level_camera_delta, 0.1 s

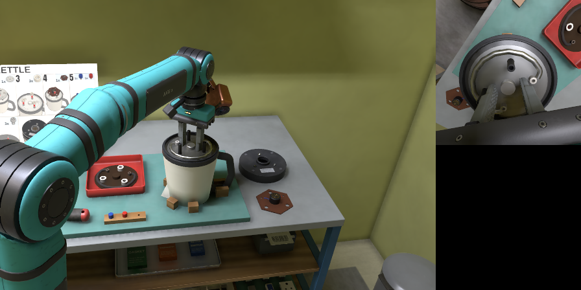R -32 617 954, 0 100 0, -91 0 42, 38. Base. Camera 811, 4 54 84, 100 -7 0

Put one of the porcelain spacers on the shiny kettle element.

R500479500500500500500 B500500500
